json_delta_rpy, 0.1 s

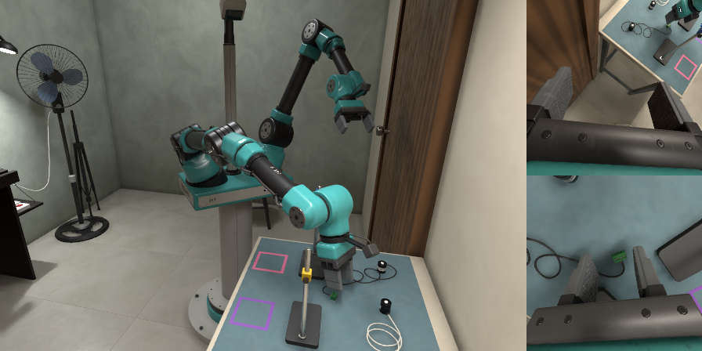R 873 -75 57, 26 5 -96, 37 -93 5, 44. L 529 244 334, 75 -13 -64, -16 -99 2, 94. Camera 1380 -544 573, -84 42 -35, 45 89 1

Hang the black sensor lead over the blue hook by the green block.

{"right": {"position": {"x": 0.0, "y": -1.3, "z": -9.7}, "rotation": {"roll": -0.2, "pitch": 0.2, "yaw": 0.8}}}
